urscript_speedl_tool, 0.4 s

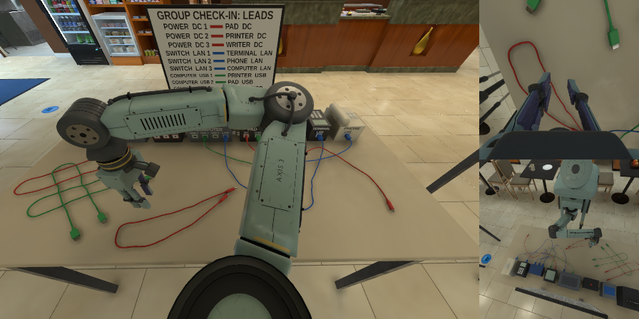R -269 420 261, -1 100 1, 10 -1 99, 30. Base. Head 0 46. Camera 1295, 0 72 70, 100 0 0

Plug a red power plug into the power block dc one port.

speedl(in_tool([-0.258, 0.091, -0.001, -0.01, 0.00, 1.69]), a=5)
rq_move(190)
set_base([0.000, 0.000, 0.000])
set_head([0.00, 0.00])
